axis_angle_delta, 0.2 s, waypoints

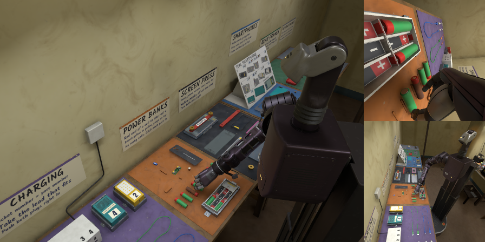R 302 -269 862, 50 -30 -81, 51 86 0, 24, tips 12 14 104, 13 65 105, 5 36 62, -8 34 56, -18 33 50. Base. Camera 276 568 1885, 10 -78 -62, -99 -15 2

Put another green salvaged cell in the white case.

position: 0.5 -0.6 -0.2; rotation: -0.72 -0.69 -0.03 1.3; gripper: 2.4; thumb: 0.0 0.0 0.0; index: 0.0 0.0 0.0; middle: 0.0 0.0 0.1; ring: 0.0 0.0 0.0; little: 0.0 0.1 -0.1
base: 0.0 0.0 0.0
